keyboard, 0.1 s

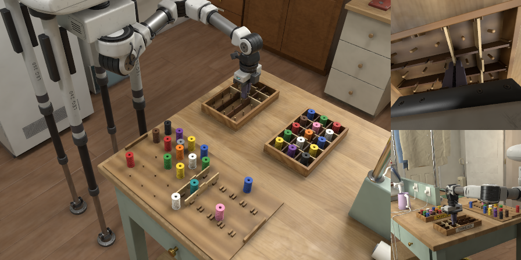R 202 936 1200, 0 100 0, 68 0 73, 3. Base. Camera 1874, 1 69 73, 100 -1 0

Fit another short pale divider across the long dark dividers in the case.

> z13
